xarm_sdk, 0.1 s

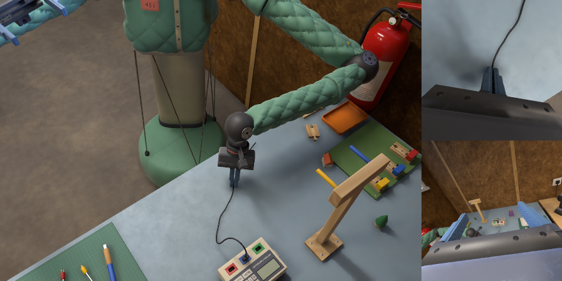R 635 -198 569, 66 75 -7, 74 -67 -7, 110. L 698 245 15, 38 -5 -93, -12 -99 0, 3. Camera 1291 169 1029, -60 0 -80, 0 100 0
right.set_servo_cartesian([635.2, -198.2, 568.6, -133.9, -84.1, 2.3])
right.set_gripper_position(850)
left.set_servo_cartesian([698.0, 244.5, 14.9, 179.7, -22.2, -6.5])
left.set_gripper_position(20)

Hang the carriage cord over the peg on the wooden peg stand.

right.set_servo_cartesian([635.1, -198.3, 568.6, -134.0, -84.1, 2.4])
left.set_servo_cartesian([698.1, 244.4, 14.8, 179.8, -22.3, -6.5])
left.set_gripper_position(0)
